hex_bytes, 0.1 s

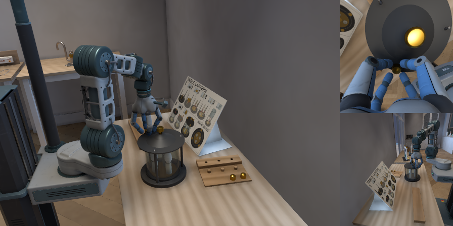R -129 592 1095, 0 100 0, -95 0 -30, 32, tips 0 -26 158, 26 0 157, 0 25 157, -26 0 157. Base. Camera 785, -2 43 90, 100 5 0

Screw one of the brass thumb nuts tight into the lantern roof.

800800800800800800DCC800800800800800800800800800800800800800800800
